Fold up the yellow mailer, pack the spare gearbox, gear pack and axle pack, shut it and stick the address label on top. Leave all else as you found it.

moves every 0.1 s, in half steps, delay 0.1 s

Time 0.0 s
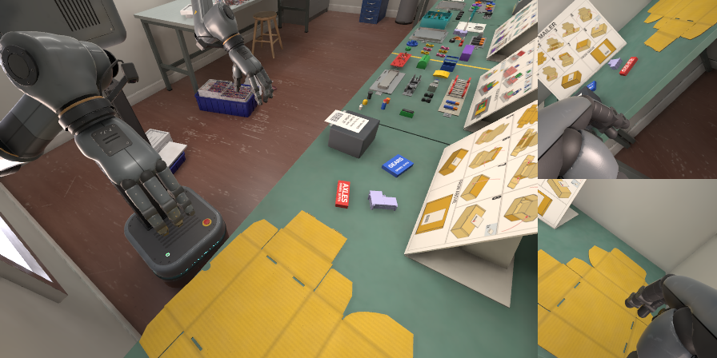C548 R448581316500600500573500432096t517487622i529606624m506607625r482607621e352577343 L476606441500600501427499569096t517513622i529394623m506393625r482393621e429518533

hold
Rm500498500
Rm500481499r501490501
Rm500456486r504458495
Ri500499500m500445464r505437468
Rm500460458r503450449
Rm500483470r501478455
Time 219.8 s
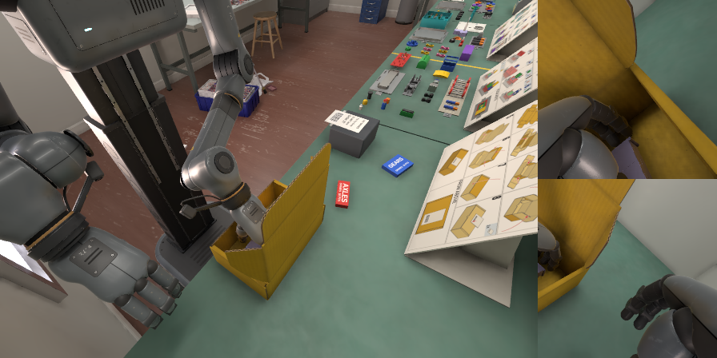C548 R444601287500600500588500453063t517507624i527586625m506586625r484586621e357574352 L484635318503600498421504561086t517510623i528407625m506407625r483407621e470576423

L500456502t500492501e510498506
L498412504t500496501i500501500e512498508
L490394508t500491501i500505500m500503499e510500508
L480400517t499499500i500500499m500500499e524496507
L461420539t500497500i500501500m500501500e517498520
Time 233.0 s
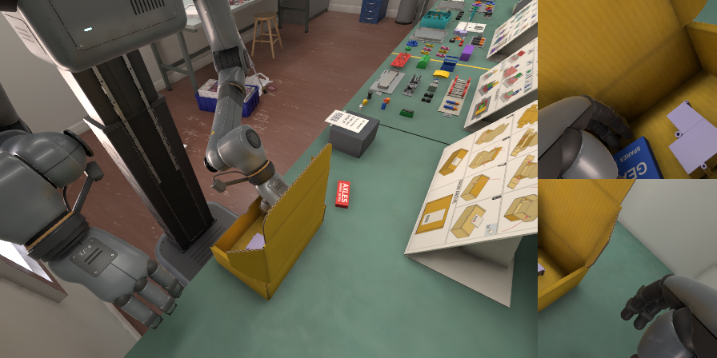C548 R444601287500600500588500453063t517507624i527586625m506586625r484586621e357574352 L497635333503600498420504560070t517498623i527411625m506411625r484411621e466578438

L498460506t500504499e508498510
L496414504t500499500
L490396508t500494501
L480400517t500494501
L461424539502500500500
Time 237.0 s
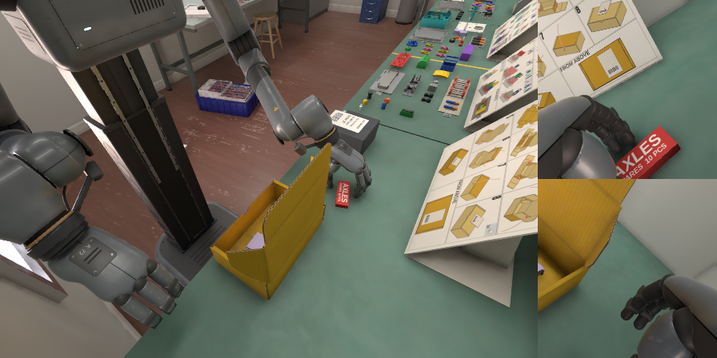C548 R444601287500600500588500453063t517507624i527586625m506586625r484586621e357574352 L539636361501600491410505543054t515489623i527418625m506418625r484418621e475574454

L494506498t502495500m500505500r500505500
L498504496t502495500i500505500m500505500r500505500
Li500505500m500505500r500505500
Lt502495500i500505500m500505500r500505500
Li500505500m500505500r500505500
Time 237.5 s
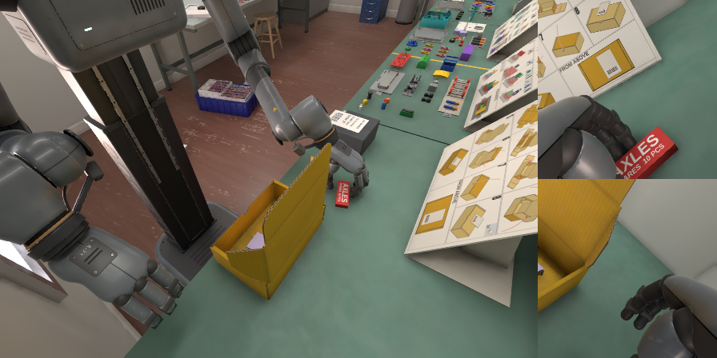C548 R444601287500600500588500453063t517507624i527586625m506586625r484586621e357574352 L539636361501600491410505543043t515486624i526426625m506427625r485426621e474574454

Lt502494500i499505500m500505500r500505500
Li499505500m500505500r500505500
Lt502494500i499506500m500506500r500505500
Lt501493500i499506500m500506500r500505500
Lt501493500i499506500m500506500r500505500
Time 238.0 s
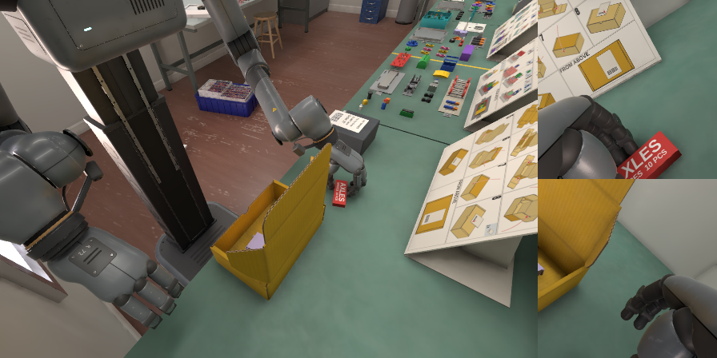C548 R444601287500600500588500453063t517507624i527586625m506586625r484586621e357574352 L539636361501600491410505543032t516484624i525434625m506435625r486434621e474574454

Lt501497500i500501500m500506500r500505500
Lt501496499i500502499m500501499r501506500
L500500502t502491499i500505499m500501499r501507500
L498476502t502486498i499507498m500502498
L494448504t502484498i499508498m500504499r500502499
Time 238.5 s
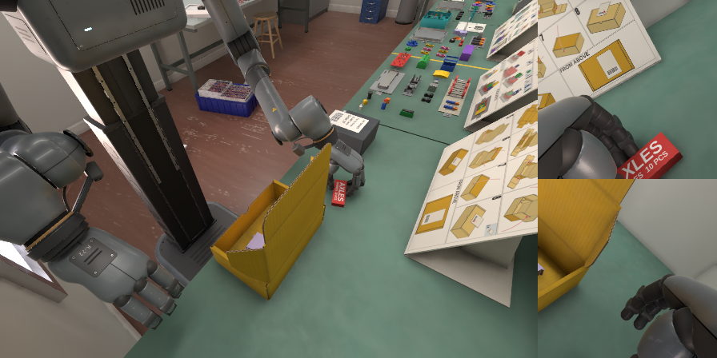C548 R444601286500600500588500453063t517507624i527586625m506586625r484586621e357574352 L538635361501600491410505542029t516483624i525436625m506438625r486442621e474574454

L478434509500502498500r500503499
L462436515500504500500t501485498m500503499e493492536
L439444520500506500500i499508497r500502499
L423456524502510500500r500503499
L415462522502510500500
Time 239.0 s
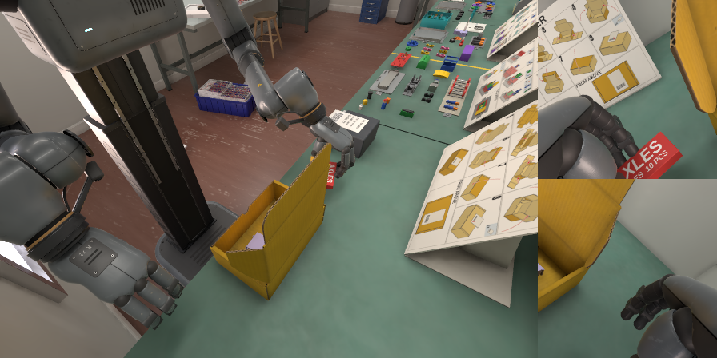C548 R444601286500600500588500453063t517507624i527586625m506586625r484586621e357574352 L528619364502600491411506546027t516482624i525437625m506439625r486442621e471573462

R500500500 L414466514500510500500
L412472492500512500500
L415480470500512500500e482504494
L423488450500510502500e491514472
L432496436500510502500t500485497e493520452
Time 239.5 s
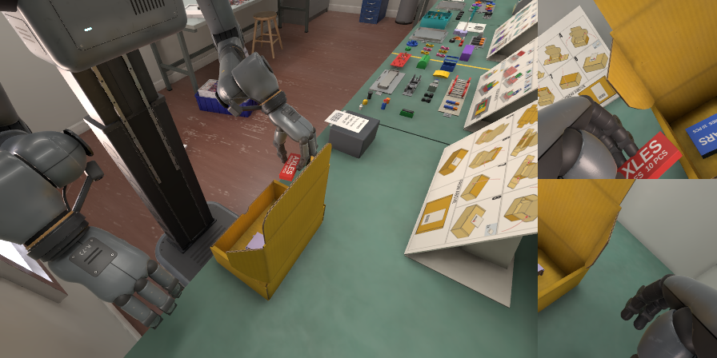C548 R444601287500600500588500453063t517507624i527586625m506586625r484586621e357574352 L504611362501600491417506555027t516482624i525437625m506439625r486442621e462572468

L446504424502510500500e500522438
L462506417500508500500e508522426
L492512414e518518420
L520518421500502502500
L521512451
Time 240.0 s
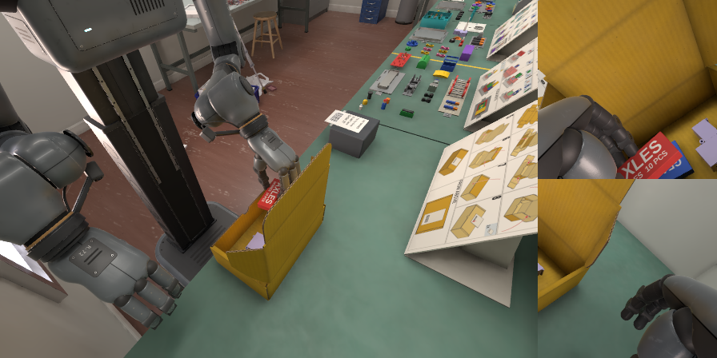C548 R444601286500600500588500453063t517507624i527586625m506586625r484586621e357574352 L495613341501600491420506560027t516482624i525437625m506439625r486442621e463578451

hold
hold
L498498504
hold
hold
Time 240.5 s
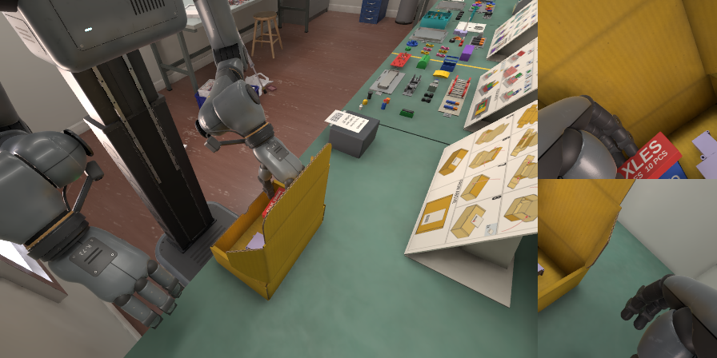C548 R444601287500600500588500453063t517507624i527586625m506586625r484586621e357574352 L497614337500600491420505560027t516482624i525437625m506439625r486442621e465578444

L504534494
L508566492
L506570496
L502560498
L500546500
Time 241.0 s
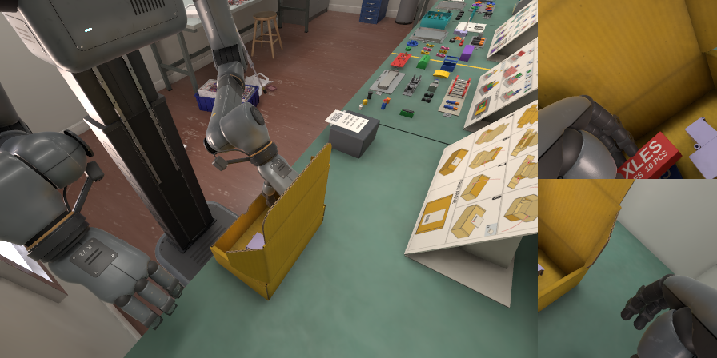C548 R444601286500600500588500453063t517507624i527586625m506586625r484586621e357574352 L498627336500600491420505560027t516482624i525437625m506439625r486442621e465578444

L500534500
L500518500
hold
hold
L500508502
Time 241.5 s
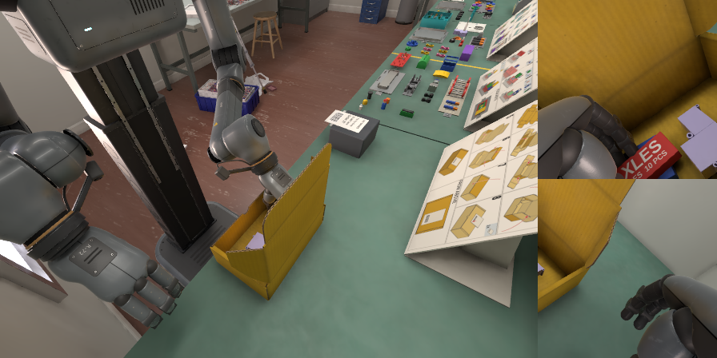C548 R444601287500600500588500453063t517507624i527586625m506586625r484586621e357574352 L498632335500600491421506560027t516482624i525437624m506439624r486442621e464579443

Rt500502500i500498500m500497500r500497500 Lt500489498i500505499m500502499
Rt500504500i500496500m500495500r500495500 Lt500496500i500502500m500501500r500501500
Rt500505500m500495500r500495500 Lt500501500i500499500m500499500r500499500
Rt500504500i500496500m500495500r500496500 Lt500501500i500499500m500499500r500498500
Rt500504500i500496500 Lt500501500i500498500m500498500r500498500
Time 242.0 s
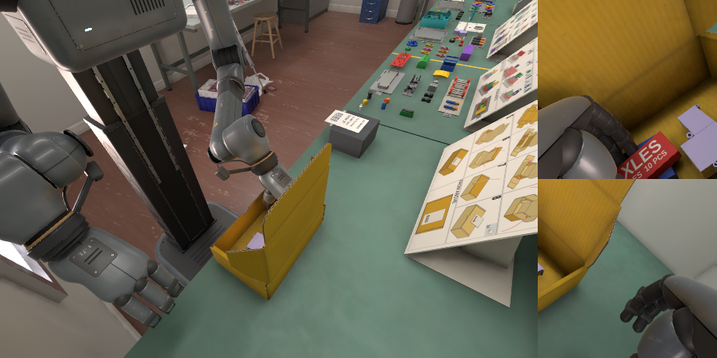C548 R444601287500600500588500453055t517511624i527583625m506582625r484581621e357574352 L498632335500600491421506560030t516484624i525436625m506439624r486441622e464579443

Rt500506500 Lt500502500i500498500m500496501r500497500
Rt500501500r500499500 Lt500505500i501493500m500491501r499493500
Rt500504500i500496500m500498500 Lt501508500i501487500m500484501r499485499
Rt500499500i500499500m500499500 Lt501504500m500483501
Rm500501500 Lt501499500m500480501r499489500
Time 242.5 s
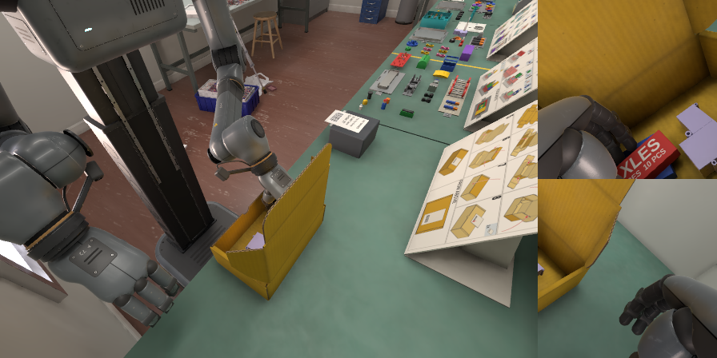C548 R444601287500600500588500453045t517516624i526577625m506578625r485579621e357574352 L498632335500600491421506560049t516491624i526423625m506427623r485427621e464579443

Rm500501500 Lt500496500m500484500r499493500
Ri500501500 Lt500496500m500488500r500496500
Lm500502501
Lm500508501
L500492500m500508501
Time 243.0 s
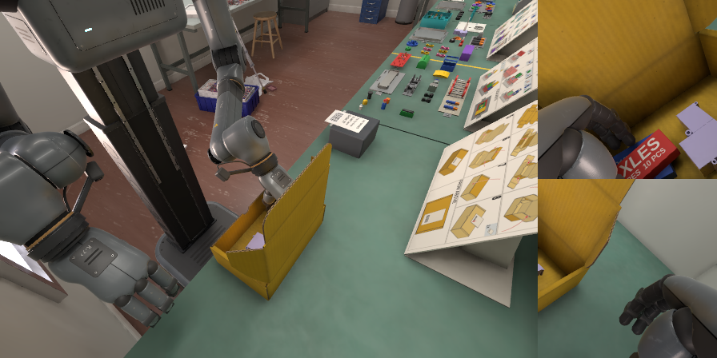C548 R444601286500600500588500453048t517515624i526579625m506579625r485579621e357574352 L498633336500600491420506560050t517486624i526421625m506416625r485421621e464579443

L498456502
L496418504m500502500e508498508
L486406512e504498512
L473412521500502500500e494498518
L461430539496504500500
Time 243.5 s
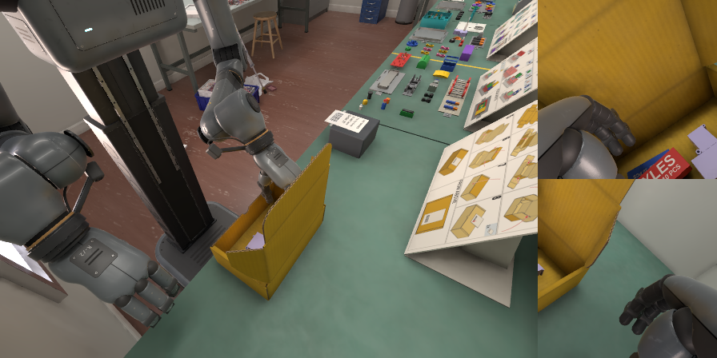C548 R444601286500600500588500453048t517515624i526579625m506579625r485579621e357574352 L495613338500600491421506561048t517486624i526421625m506421625r485421621e464578446

L457450553492506502500
L481468553484512506500
L513480546476516509500
L531486541472518509500
R506500500502498498500 L533486537472520509500
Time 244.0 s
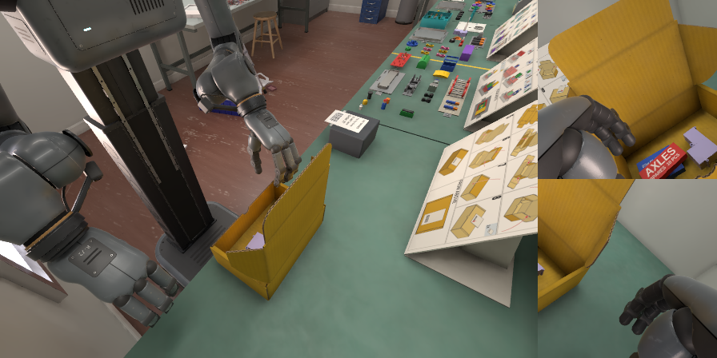C548 R444601287500600500588500453048t517515624i526579625m506579625r485579621e357574352 L491605350494597476427512567048t517486624i526421625m506421625r485421621e461574463

R518494497508494488500 L531484537472520509500
R532488495517490478500 L531484537472518509500
R540486495521488473500 L531486539472520509500
R542484493521488471500 L531488537472520509500
R542486493521488473500 L533486535472518509500
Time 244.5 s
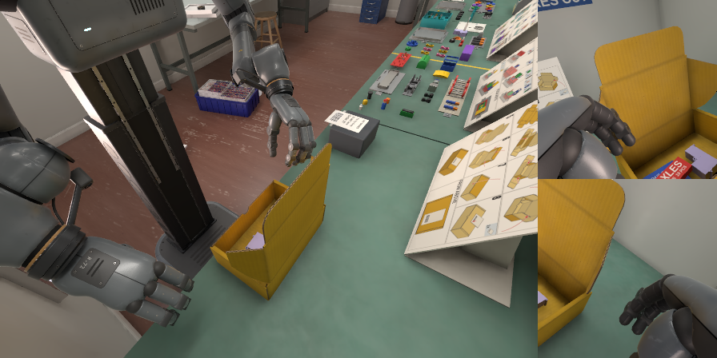C548 R452599286516598513591491460048t517515624i526579625m506579625r485579621e360575348 L499600359479586454439525575048t517486624i526421625m506421625r485421621e470560484

R542486495523488473500 L537486531474518509500
R542486495523488471500 L554480513478514507500
R542488493521488471500 L572476490484510506500
R544488491521488473500 L579476462492506504500
R550488491521488475500 L578480442
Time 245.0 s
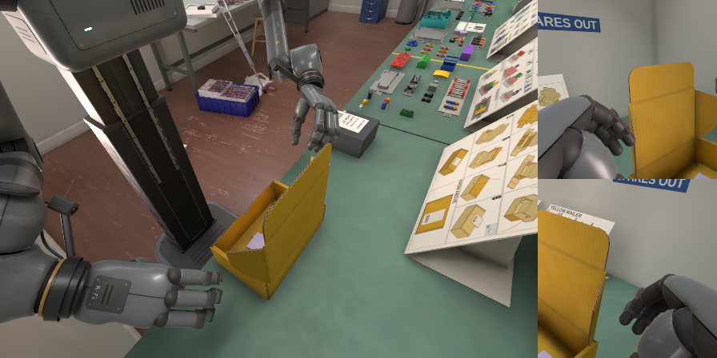C548 R465595286538585536591473467048t517515624i526579625m506579625r485579621e367577341 L514595362467574441447537576048t516486624i526421625m506421625r485421621e492539490

R566488490519492479500 L564486426
R578486490512494482500 L548490421
R552490493506496490500e531498473 L525492451
L506496484
L496498500
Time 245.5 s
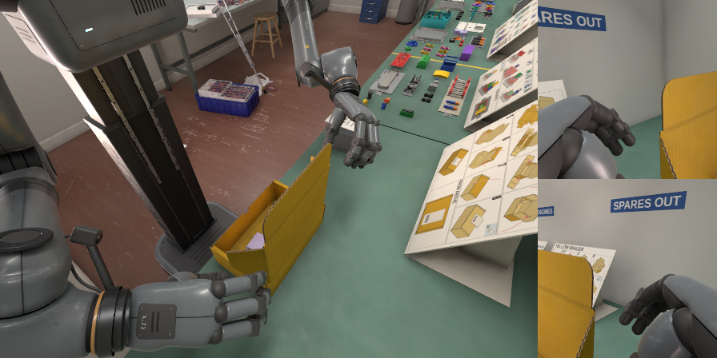C548 R481592283547573549588464469048t517515624i526579625m506579625r485579621e379577332 L528592346466574442447536577048t516486624i526421625m506421625r485421621e509537474

hold
hold
R502502498
hold
R500502498 L502500500
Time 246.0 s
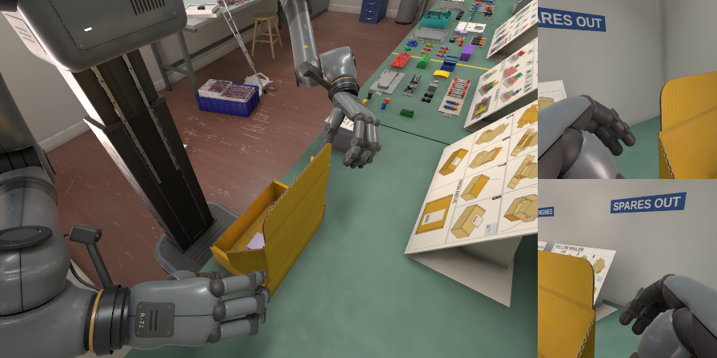C548 R481592284548573549588463469048t517515624i526579625m506579625r485579621e378577332 L528592346466574441447536576048t516486624i526421625m506421625r485421621e508538474

hold
hold
hold
hold
R513500520508496500500 L485500482496504508500
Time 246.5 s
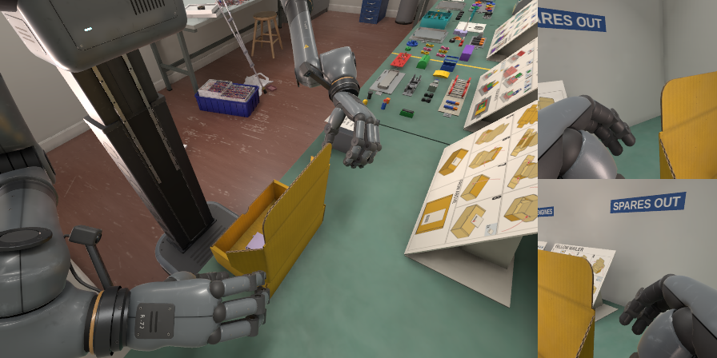C548 R480592283548573548588463469048t517515624i526579625m506579625r485579621e378577332 L528592346466574441447536576048t516486624i526421625m506421625r485421621e509538474

R525500541516492498500 L467500465492508516500
R525504541516492496500e504500500 L467504463494506514500
R521508537512494496500e490498494 L471506469496504510500
R515508534e490500502 L471506475
R513508530 L473508479498502502500t501499500
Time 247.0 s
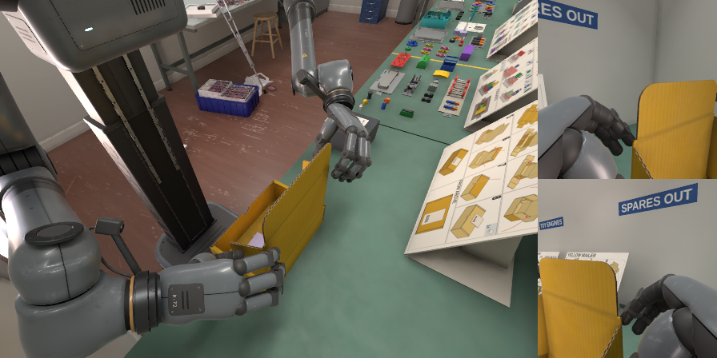C548 R486593293546566559589465470048t517514624i526579625m506579625r485579621e379577332 L520593338456567440447535577048t516486624i526421625m506421625r485421621e511540468

R511508528498500498500 L476510483498500498500
R507508524496500494500 L478510487496500494500
R497512522492500488500e478502517 L478512495490500488500
R487516522487502482500e462498515 L478516505486500484500
R481516519485502480500t500501500e465498523 L476516513483498480500t501499500
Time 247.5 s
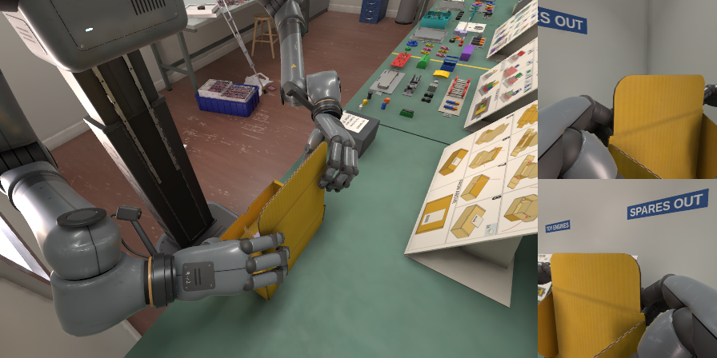C548 R487595300550566556586458472049t517514624i526579625m506579625r485579621e377578336 L514596335460566437450542576048t517486624i526421625m506421625r485421621e505549467

R479518519483500478500e475500531 L476518515481498475500
R480522517481500475500e475498525 L480522515483500476500
R482524515481500473500e474496517 L484524514483500476500
R484526514483500474500i500498500e484498518 L486526512481500475500
R484528512483498476500i500497499e492500516 L486528512479500475500
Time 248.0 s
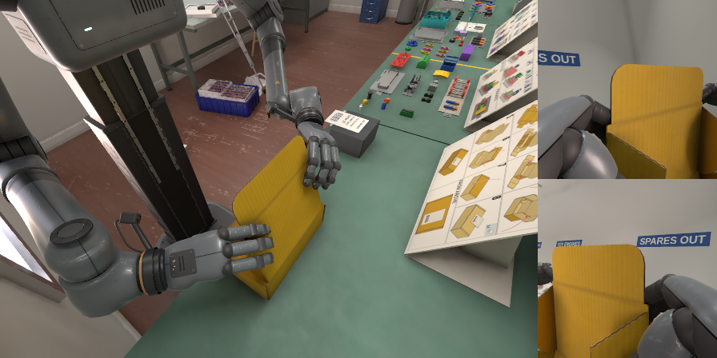C548 R482600304566561544574435481049t517514624i527581625m506579625r485579621e368577342 L508601339475562425462565566048t517486624i526421625m506421625r485421621e492559471

R484530510481498475500e494500506 L488528514479500475500e464526495
R486530506481500475500e496498500 L490528512483500478500e468522491
R490520502488500484500i500496500 L494518506488500486500t500499500e484512494
hold
hold
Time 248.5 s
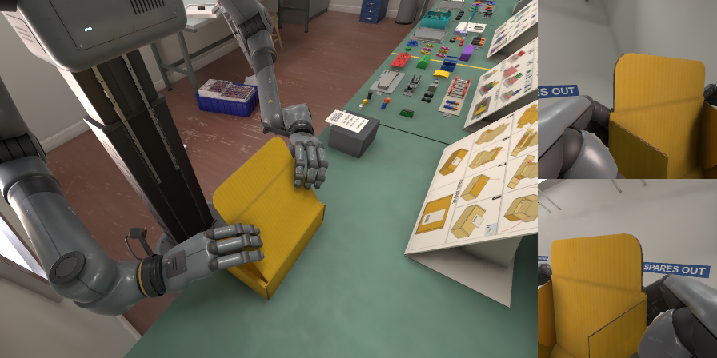C548 R479606306576554536560420492049t517514624i527580624m506579625r485579621e366577344 L506606341486553417476580555048t517486624i526421625m506421625r485421621e484564470

hold
R502500500506500504500i500499500m500497500r500497500 Lt499499500
R504498500512500510500m500495500r500495500
R506498502514498512500i500500501m500495500
R506496502514498512500t501500500m500495500r500495500
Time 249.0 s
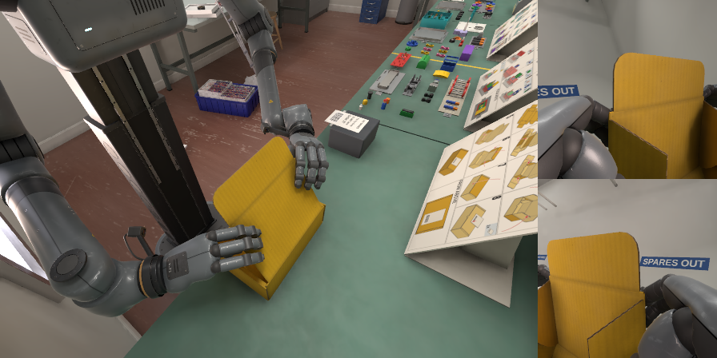C548 R480606306573555539564424487047t516514624i527580625m506575625r485576621e366577343 L506606341486553417476580555048t517485624i526421625m506421625r485421621e484564470

R504494502514500510500m500495500r500495500 Lt500499500
R504494502514500510500i500500499m500495500r500495500
R504496502514498512500m500495500r500495500
R506496500514500512500m500495500r500495500
R506496500514500510500m500495500r500495500 Li500502500
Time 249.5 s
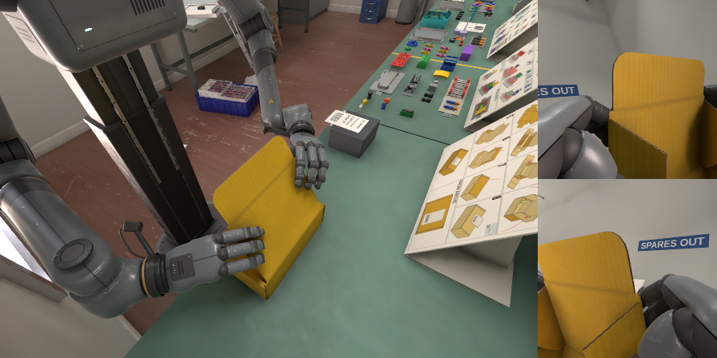C548 R481605306566558548572434479044t516513624i527580624m506568625r486568621e364576339 L506606341485553417476580555048t517485624i527420625m506421625r485421621e484564470

R504496500514498510500m500495500r500495500
R504496502514500512500t501503500m500500499r500501500
R504496502514500512500t502510499i500496500m500500499
R504496502514500512500
R506496502514500512500i500496500m500498500 L502500502502500500500
